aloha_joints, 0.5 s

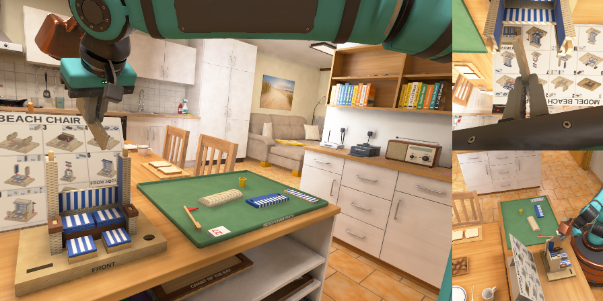R joints -66 -3 95 -30 60 36, 416 574 1091, 58 27 -77, -58 80 -16, 7. Base. Camera -127 427 1136, 95 -24 -18, -22 -97 9
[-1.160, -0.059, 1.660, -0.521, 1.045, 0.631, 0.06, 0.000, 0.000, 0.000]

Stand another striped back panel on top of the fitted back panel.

[-1.109, 0.018, 1.540, -0.352, 1.177, 1.475, 0.00, 0.000, 0.000, 0.000]
